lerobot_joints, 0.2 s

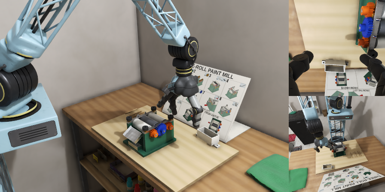R joints 46 39 42 114 -40 40 -77, 642 -137 184, 2 1 -100, -12 99 0, 103, tips 0 -64 176, 30 124 157, 0 62 178, -30 125 157. Torso joints 577. Base. Camera 84 -971 720, 39 83 -41, 89 -45 -6
{"j1.pos": 46.5, "j2.pos": 39.2, "j3.pos": 41.9, "j4.pos": 114.4, "j5.pos": -39.7, "j6.pos": 40.1, "j7.pos": -76.9, "grip.pos": 68, "thumb_x.pos": 0.0, "thumb_y.pos": -64.2, "thumb_z.pos": 175.7, "index_x.pos": 30.3, "index_y.pos": 124.4, "index_z.pos": 157.3, "middle_x.pos": 0.0, "middle_y.pos": 62.0, "middle_z.pos": 178.1, "ring_x.pos": -30.3, "ring_y.pos": 124.7, "ring_z.pos": 156.9, "t1.pos": 577.1, "forward.pos": 0.0, "left.pos": 0.0, "turn_left.pos": 0.0}

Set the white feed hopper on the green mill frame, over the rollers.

{"j1.pos": 42.1, "j2.pos": 43.7, "j3.pos": 40.3, "j4.pos": 107.2, "j5.pos": -40.0, "j6.pos": 43.0, "j7.pos": -76.4, "grip.pos": 68, "thumb_x.pos": 0.0, "thumb_y.pos": -64.4, "thumb_z.pos": 175.7, "index_x.pos": 30.3, "index_y.pos": 124.8, "index_z.pos": 157.1, "middle_x.pos": 0.0, "middle_y.pos": 62.0, "middle_z.pos": 178.0, "ring_x.pos": -30.3, "ring_y.pos": 125.0, "ring_z.pos": 156.7, "t1.pos": 577.1, "forward.pos": -0.1, "left.pos": 0.0, "turn_left.pos": 0.0}
